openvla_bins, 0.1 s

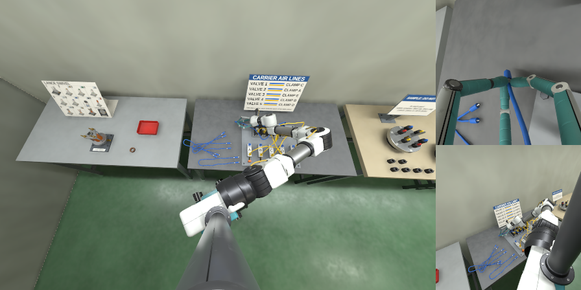R 174 -192 1240, -63 -6 77, 62 56 55, 3, tips 0 -7 199, 5 7 200, -7 -3 198. Base. Head -28 69. Camera 1139, -1 -36 -93

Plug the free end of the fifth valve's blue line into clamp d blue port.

128 129 132 128 128 128 10 128 128 128 128 128 128 128 128 128 128 128 128 128 128
